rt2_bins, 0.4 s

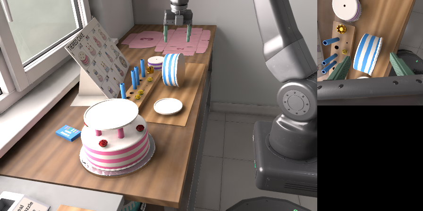R 503 -412 213, 10 -7 -99, -95 -30 -7, 86. Base. Camera 282 734 612, 23 -81 -53, -97 -24 -6

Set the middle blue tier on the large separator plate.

0 137 128 117 164 147 88 57 128 128 128
